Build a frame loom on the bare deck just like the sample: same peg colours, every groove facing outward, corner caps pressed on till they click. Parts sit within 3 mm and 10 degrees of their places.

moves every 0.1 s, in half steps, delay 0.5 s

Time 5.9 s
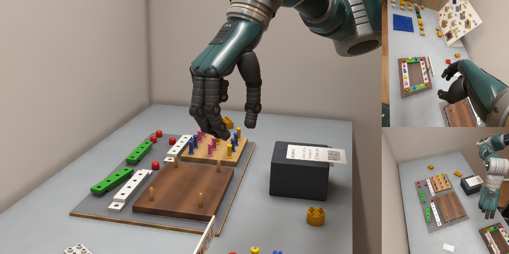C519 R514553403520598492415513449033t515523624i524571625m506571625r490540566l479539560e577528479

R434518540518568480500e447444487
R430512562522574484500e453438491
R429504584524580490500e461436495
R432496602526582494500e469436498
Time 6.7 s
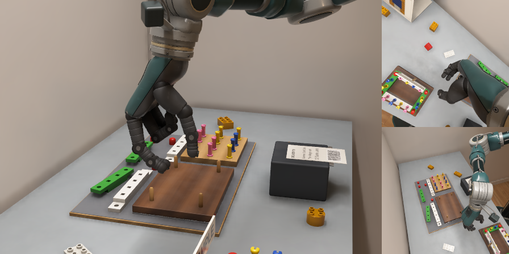C519 R493563406543587475416549524033t515523624i524571625m506571625r490540566l479539560e552511472

R475464638522574510500e501456513
R485464630519568509500e505462511
R496468616516560508500
R507474599514550507500
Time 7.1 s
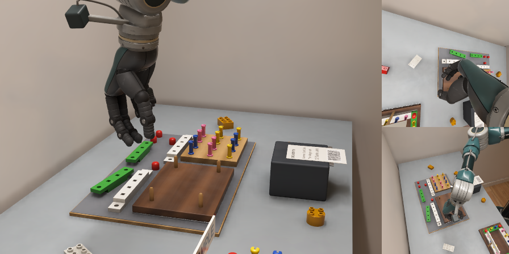C519 R478562430529590469447542574033t515523624i524571625m506571625r490540566l479539560e548498473

R514480581513540505500
R515484561510530502500
R512488538507518501500
R508494518503508501500
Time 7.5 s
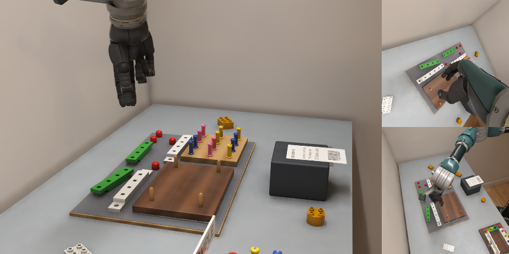C519 R471556459507596472492528596033t515523624i524571625m506571625r490540566l479539560e548487476

hold
hold
R504498498
hold
